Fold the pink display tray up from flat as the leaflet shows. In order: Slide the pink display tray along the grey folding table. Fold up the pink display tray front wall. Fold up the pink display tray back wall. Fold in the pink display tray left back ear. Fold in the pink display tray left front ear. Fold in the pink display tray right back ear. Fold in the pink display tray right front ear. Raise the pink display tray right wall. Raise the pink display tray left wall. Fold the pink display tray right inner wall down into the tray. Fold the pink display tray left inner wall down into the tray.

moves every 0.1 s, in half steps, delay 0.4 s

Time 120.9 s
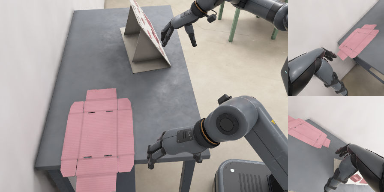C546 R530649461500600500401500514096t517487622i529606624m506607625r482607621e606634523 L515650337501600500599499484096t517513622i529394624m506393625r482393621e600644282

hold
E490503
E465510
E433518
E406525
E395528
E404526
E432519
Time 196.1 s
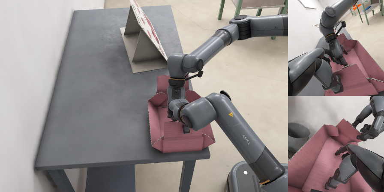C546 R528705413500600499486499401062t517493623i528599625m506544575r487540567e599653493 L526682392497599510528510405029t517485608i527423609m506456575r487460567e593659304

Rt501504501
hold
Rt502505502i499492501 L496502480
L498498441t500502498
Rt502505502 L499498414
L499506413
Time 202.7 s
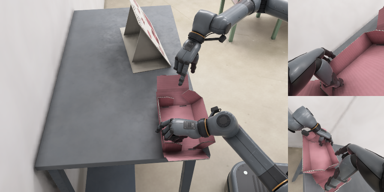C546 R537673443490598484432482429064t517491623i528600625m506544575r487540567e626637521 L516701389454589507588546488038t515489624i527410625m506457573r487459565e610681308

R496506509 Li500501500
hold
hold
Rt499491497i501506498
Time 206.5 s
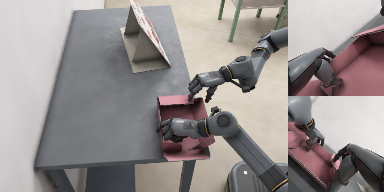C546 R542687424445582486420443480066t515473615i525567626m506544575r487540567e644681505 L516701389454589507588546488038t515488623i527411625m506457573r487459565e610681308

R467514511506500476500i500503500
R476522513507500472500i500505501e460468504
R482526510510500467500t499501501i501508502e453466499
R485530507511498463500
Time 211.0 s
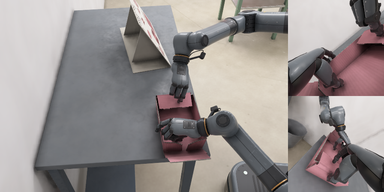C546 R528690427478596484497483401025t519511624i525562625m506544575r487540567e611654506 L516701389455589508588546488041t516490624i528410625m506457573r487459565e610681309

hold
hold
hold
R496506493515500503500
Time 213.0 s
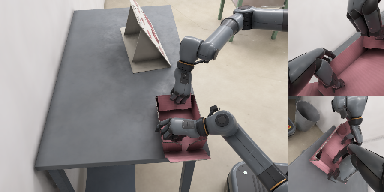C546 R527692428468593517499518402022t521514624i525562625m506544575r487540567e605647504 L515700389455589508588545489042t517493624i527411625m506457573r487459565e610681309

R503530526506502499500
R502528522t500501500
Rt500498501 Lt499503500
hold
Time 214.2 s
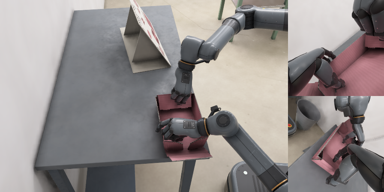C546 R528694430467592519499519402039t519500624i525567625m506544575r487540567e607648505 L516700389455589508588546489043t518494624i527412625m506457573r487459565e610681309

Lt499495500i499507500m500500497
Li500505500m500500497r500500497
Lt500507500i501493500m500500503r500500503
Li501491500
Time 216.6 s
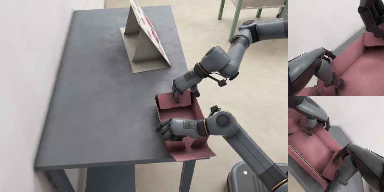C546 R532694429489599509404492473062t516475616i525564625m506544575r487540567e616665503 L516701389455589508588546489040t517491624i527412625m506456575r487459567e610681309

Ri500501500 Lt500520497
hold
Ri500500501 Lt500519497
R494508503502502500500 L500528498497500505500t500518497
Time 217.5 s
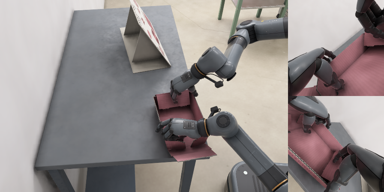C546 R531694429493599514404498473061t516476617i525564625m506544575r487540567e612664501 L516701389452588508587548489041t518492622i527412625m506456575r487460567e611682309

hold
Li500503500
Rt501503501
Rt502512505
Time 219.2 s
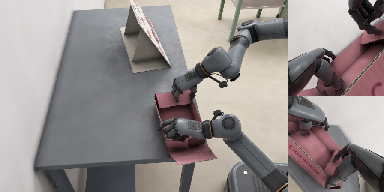C546 R532692429486598513404490473043t517495624i525565626m506544575r487540567e614665502 L517700390443582506581558487040t517491620i527412625m506456575r487460567e614684309

R493520507503500493500
R494520509503500493500
R494522511501500494500 L493532497
R493522516501502494500t499505501i500498500
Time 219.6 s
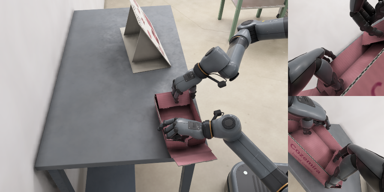C546 R532694429491599514404495472043t518495624i525566626m506544575r487540567e613664502 L517700389443582506581558487040t517491620i527412625m506456575r487460567e614684309

R491522518503502493500 Li500504500
R489516516i500496499
R491512516502500498500
R490510514
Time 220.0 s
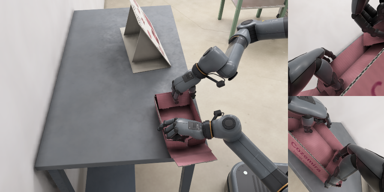C546 R532695430495599515404499472043t519496625i525568626m506544575r487540567e612664501 L517700389442581507580558487040t518491620i527412625m506456575r487460567e614684309

R492508510500500498500
hold
hold
Lr500501500
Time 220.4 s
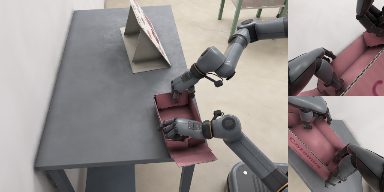C546 R532697432498599516404502472042t519497625i525566626m506544575r487540567e613664502 L517700389442582507581558487040t518491620i527412625m506456575r487460567e614684309

R502506508502494500500
R521506512503482504500e524488530
R527506515505466503500
R517504515508448500500t500501500 Li500503499
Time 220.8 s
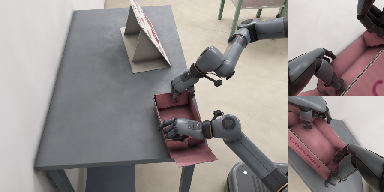C546 R532697433498599516404503472041t519497625i525566626m506544575r487540567e613664502 L517700389442582507581558487040t518491620i527412625m506456575r487460567e614684309

R502502512512434498500t500501500
R494504499500502500500 L494504499500500500500r500499500
hold
L496508499i500500501
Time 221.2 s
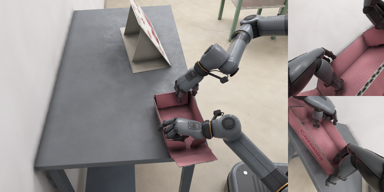C546 R537697435492598518411502454038t518500625i525566626m506544575r487540567e617661507 L517700390443582506581558487040t518491620i527412625m506456575r487460567e614684309

R498500502500502500500 Lt499513499i500498501
Lt498510499
R498502500500498500500 Lt498513498i500499500
R496502503506470497500 Lt498510498i500499500
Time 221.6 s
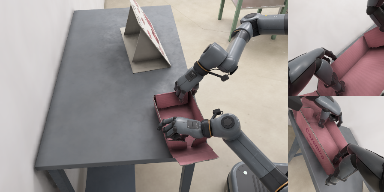C546 R536698435491598518414502449036t518501625i525564625m506544575r487540567e618660509 L516699390443582507581557487045t518497621i527415624m506456575r487460567e614684309

R493500507513430493500 Lt497512498
R487498507517414495500 Lt497510499
R478498502516422499500 Lt497513499
R471498497515428501500 Lt497510499
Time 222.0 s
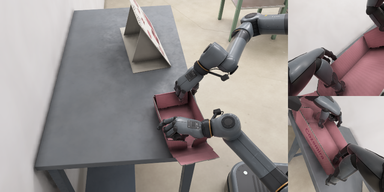C546 R536698435491598519415502447037t518501625i525565625m506544575r487540567e618660509 L516699390443582507581558488046t518498621i527413625m506456575r487460567e614684309

R471498496513432504500 Lt497512498
R473498497511436504500
R475498497509438504500
R481500498505456503500
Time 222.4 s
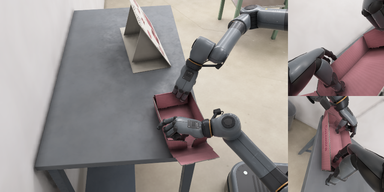C546 R533697436480595523459513410037t518501625i525565625m506544575r487540567e615651511 L516699390442581507581558488046t517497621i527412625m506456575r487460567e614684309

R490500500502482502500 Lt497510499
R496502501 Lt496512498
Lt497510498
Rt499498499i500502499
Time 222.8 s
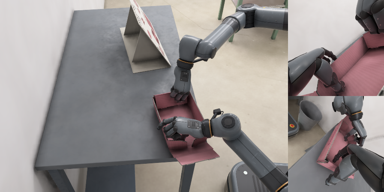C546 R527696435467593518503520402037t518501625i525565626m506544575r487540567e608647507 L516699390442581507581558488046t517497621i527412625m506456575r487460567e614684309

Rt500505499i500503499 Lt496513498
Rt502518500i500502499 Lt496510499
Rt504528501 Lt496513499
Rt504530497i500498500 Lt497510499
Rt504530494i499494501 Lt497512498
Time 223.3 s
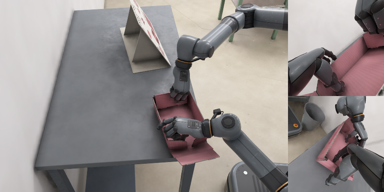C546 R527696435466593517507520402038t518501625i525566625m506544575r487540567e607647506 L516699390443582507581558488046t517497621i527412625m506456575r487460567e614684309

Rt504529490
Rt504529488 Lt497510498
Rt505529486 Lt498512499
Rt505528485i499493498 Lt500509499
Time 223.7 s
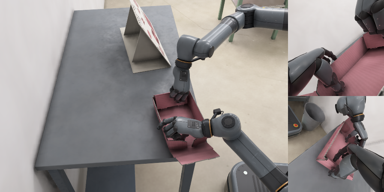C546 R527696435466593517507520402013t521527625i525569625m506544575r487540567e607647506 L516699390442581507581558488046t517497621i527412625m506456575r487460567e614684309

Rt505528484 Lt502512499
Rt504527484 Lt504509499
Rt504527483 Lt504511499
Rt501518490i499491498 Lt505509499
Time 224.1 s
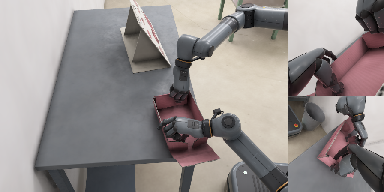C546 R527696436466593517507520402001t523540622i526571627m506544575r487540567e607647506 L516699390443582507581558487047t513498621i527412625m506456575r487460567e614684309

R496502501496496499500t494502500i498479495m500500499r500500498 L498518500t506511499
R494500509491490496500t496513495i497468489m500500497r500500497 L498520500t507509499
R492500514486492492500t499521490i497463486r500500497 L498524500t507512499
R492500514482498491500t502526487i497469487m500500497r500500497 L498526500t505510499
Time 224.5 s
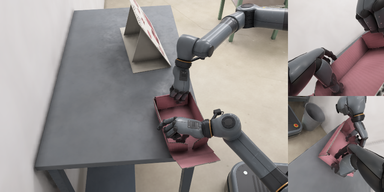C546 R527696436467593517507520402000t524543620i526574626m506544574r487540567e608647506 L516699389443582506581558487048t512499621i527412625m506456575r487460567e614684309

R494500511477500488500t503527487m500500497r500500497 L496526501t503513499
R494498509477500484500m500500497r500500497 Lt503511499
R495498507477500484500t504524487i497470487m500500497r500500497 L494524501t502511499
R495498505477498486500m500500497r500500497 Lt501513499
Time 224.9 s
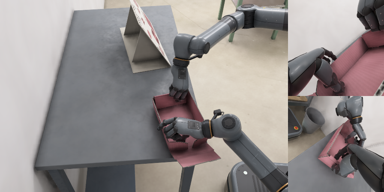C546 R526697437469595509512513402000t519540622i525567625m506544572r487540564e608648506 L517699389443582507581558487047t517498621i527412625m506456575r487460567e614684309

R495498505479498486500
R496498503481498487500t505522488m500500497r500501498 Lt501511499
R496498501488498490500 L495526497t501513499
R496498499495498493500
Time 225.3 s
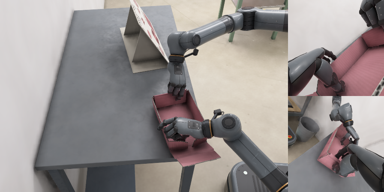C546 R526697438478597492512495401000t519543621i525568625m506544568r487540560e609650506 L517699390443582507581557487046t518497621i527412625m506456575r487460567e614684309

R496498499497498494500t505521489i497469486m500501498r500501499 Lt502511499
Lt502513499
hold
Lt502512499
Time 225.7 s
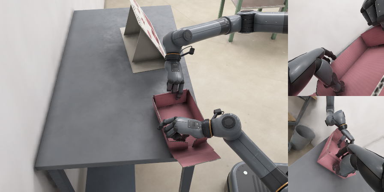C546 R526696438487597480512481403000t519545620i525568625m506544565r487541558e608653504 L517699390443582507581557487046t517496621i527412625m506456575r487460567e614684309

Lt501513499
R498502498504498501500t506521489r500501500
R499502494513496502500 Lt502512499
R498500492516496501500 Lt501513499
R498500490517498503500 Lt502511499
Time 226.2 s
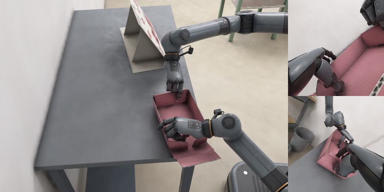C546 R526696438489597478512480403000t519545620i525568625m506545563r487542557e607653503 L517699390443582507581557487045t517496620i527412625m506456575r487460567e614684309

R500502490517500505500 Lt502513499
R500502490517500503500e494482501 Lt502511499
R498500492516500501500t507524488i498472488 Lt502513499
R497500493515500501500 Lt502511500
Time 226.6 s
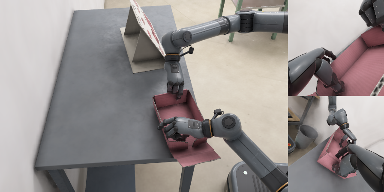C546 R526696438487598487514489402000t520543621i525567625m506545563r486543557e606651503 L517699390443582507581557487045t517496620i527412625m506456575r487460567e614684309

R497502494509500502500t506527486 Lt502513499
Lt502511499
Lt502513499
Lt502511499
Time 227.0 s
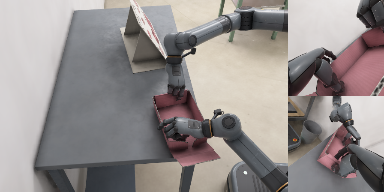C546 R526697437484599500514502401000t521541622i525566625m506545563r486543557e605648503 L517700390443582507581557487046t517497620i527412625m506456575r487460567e614684309

Lt501513499
R495500497493500497500 Lt502511500
R496502499485500497500 Lt501513499
R498502500479500496500t507528485i498474489 Lt502511499
R496502501477500496500 Lt502513499
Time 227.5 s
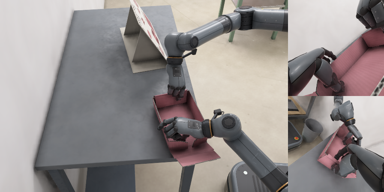C546 R526697437483599502514505401000t521540622i525565625m506545563r486543557e604647503 L517700390443582507581557487045t517496620i527412625m506456575r487460567e614684309

R496504499477500496500 Lt502511500
R496502499477500496500 Lt502513499
R498502498477500496500t506526486 Lt502511499
R495502497479500496500 Lt502513499
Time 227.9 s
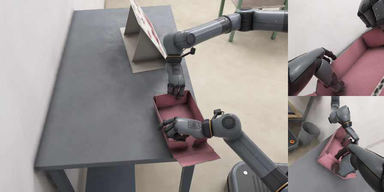C546 R526697437485599491514493401000t522541622i525565625m506545563r486543557e605649503 L517700390443582507581557487046t517497620i527412625m506456575r487460567e614684309

R497502496485500497500
Lt502511499
Lt502513499
Lt502511499
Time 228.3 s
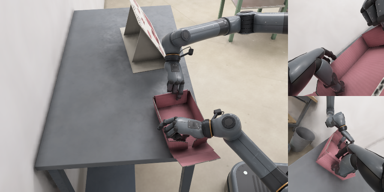C546 R526697438487596475514477404000t522542621i525565625m506545563r486543557e607653503 L517700390443582507581557487046t517497620i527412625m506456575r487460567e614684309

Lt502513499
L495510497t502511500
L495488497500498500500t502513499
L504458509503488485500t502511499e471494518
Rt506526485 L521430526505476464500t501504500e443492552
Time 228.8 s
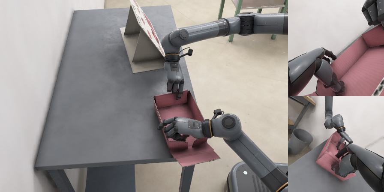C546 R526697438488595471514473405000t522542621i525565625m506545563r486543557e608655503 L517700390443582507581557487046t517497620i527412625m506456575r487460567e614684309

L534438538503470451500t499494503
R501502504 L539466541502470447500t498490503
L536486540504470444500t499490503
L534494536503470444500
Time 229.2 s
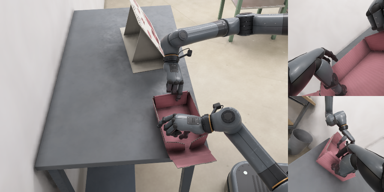C546 R525697436489595471514473405000t523543621i525566625m506545563r486543557e608655503 L518694391450587505586550493057t518508620i527412625m506456575r487460567e611684310

L528496527501478461500
L513498514499492484500
hold
hold
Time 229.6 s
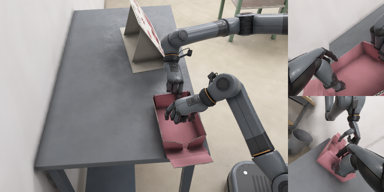C546 R526697437489595471514472405000t524544620i525567625m506545563r486543557e608655503 L527687399487599501598512516047t517498624i527412625m506456575r487460567e599683330

L502500498
hold
L500500500i500499500
Lt499506499i501491498m500498507r500500502
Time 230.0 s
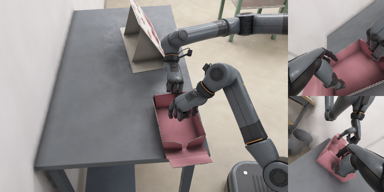C546 R526697437489595471514472405000t524544620i525567625m506545563r486543557e608655503 L530687402500600500598500522045t517496624i527412625m506456575r487460567e596682339

Lt499520496i503476492m500482528r500496520
Lt500532490i504466486m500445539r498466545
Lt500532485i503469484m500424525r494429540
Lt501521487m500432502r493417513
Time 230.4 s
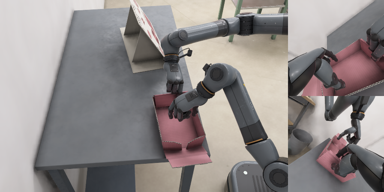C546 R526697437489595471514472405000t524544620i525567625m506545563r486543557e608655503 L530687402500600500598500522046t517496624i527411625m506456575r487460567e596682339

hold
Lt500504496
Li500499499r499493495
hold
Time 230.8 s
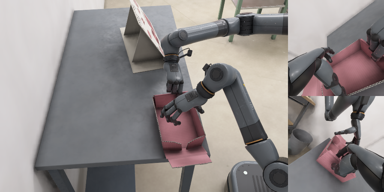C546 R526697437489595471514472405000t524544620i525567625m506545563r486543557e608655503 L530687402500600500598500522096t517531613i531375610m506392616r483409616e596682339

hold
L493514495500510498500
L488528490500518498500
L489532488500514500500
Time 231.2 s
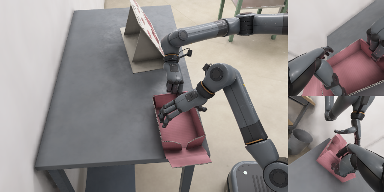C546 R526697437489595471514472405000t524544620i525567625m506545563r486543557e608655503 L530687402500600500598500522096t517536607i532370606m506369608r480370604e596682339

L492528491
L497522496e504502489
L500514500
L500508500
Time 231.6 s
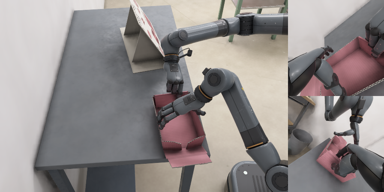C546 R526697437489595471514472405000t524544620i525567625m506545563r486543557e608655503 L528691400501600500599499514096t517536608i532370606m506369608r480369604e597683337

Rt503525486
L500504500t500501498
hold
Rt503519490i498478492
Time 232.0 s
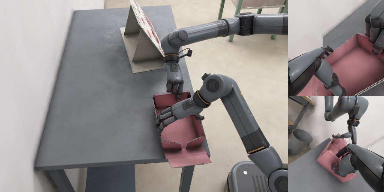C546 R526697437489595471514472405000t524544620i525567625m506545563r486543557e608655503 L527695400500600500599500513096t517536607i532370606m506368607r480369604e598683334

R501500496508500500500t501507497i499492498 L500506500t500501499
R500500492515500501500t500499500i500501500 L500508500
R502500487519500502500t500499500i500501500 Lm500501501
R500500488521500502500i500501500 Lm500502501
R500502490515500501500
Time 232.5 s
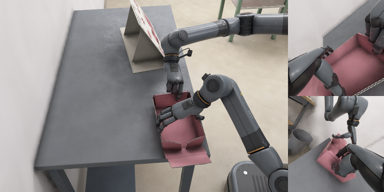C546 R526697437488595471514473405000t523544620i525567625m506545563r486543557e608655503 L527695400500600500599500513096t517537606i532370606m506368607r480369604e598684334

Li500501501
hold
Rt501505498i500498499
Lt500498501i500504503m500504504r500503503
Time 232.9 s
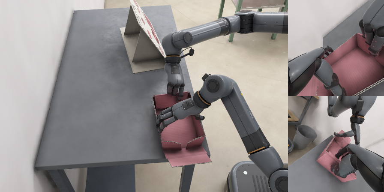C546 R526697436487598485514487402002t523539621i526570626m506545563r486543557e606652503 L527695400499600500599501513096t517537606i532370606m506368607r480369604e598684334

R498502498t501506497i500497499 Lt500495503i499506505m500506505r501505505
R498502500502500500500t494496501i500495499m500499512r500497510 L502506500
Rt494499501i499490498m500499510r500497508 Lt500495504i499505505m500506505r501505504
Rt496506499i499486497m500500504r500499503 L502508500t500500501i499505504m500507505
Rt501512496i499486496m500500497r500500497 L502510500t500499500i500502501m500503501r500503503
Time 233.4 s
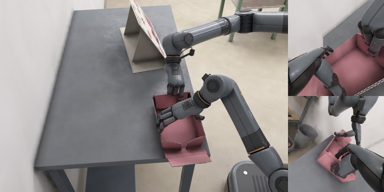C546 R526697436486598486514488402003t523538621i526570625m506545563r486543557e606651503 L527695400499600500599501513096t517537606i532371607m506368608r480371605e598684334

R498500502t502509497i499492497 Lt500495504i500504502m500504501r500503503
Rt502505499i500494499m500500497r500500497 Lt500495504
Rt501502500i499496500m500500497r500500497
Rt501501500i499497500m500500497r500501498
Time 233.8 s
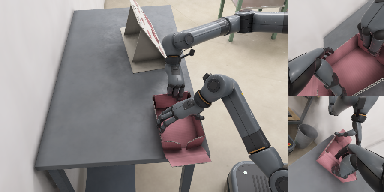C546 R526697435487598487514489402001t518537622i525565624m506544571r487541563e606651503 L528694400498600500599502513096t517536608i531374611m506370610r480376610e598684334

Rt501500500i499498499m500501498
Rt500499500i500498499m500501500r500501501
Rt499499500i500499499m500500502r500500502
Rt499498501m500499504r500500503
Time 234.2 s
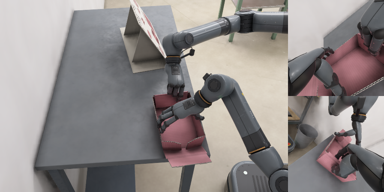C546 R526697436486598487514489402001t519537622i525565625m506544567r487540559e606651503 L528694400498600500599502513096t517534608i531375611m506371609r480375610e598684334

R500500502i500499500m500499504r500499503
Rt499499500i500498500m500500503
Rt499494500i500496500m500500506r500499505
Ri500495500
